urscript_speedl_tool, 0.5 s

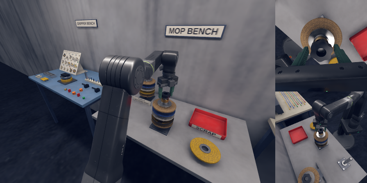R 171 369 601, 0 100 0, 93 0 36, 67. Camera 633, 0 50 87, 100 0 0

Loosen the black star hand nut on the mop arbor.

speedl(in_tool([-0.001, 0.000, 0.001, -0.01, 0.01, 0.37]), a=5)
rq_move(186)
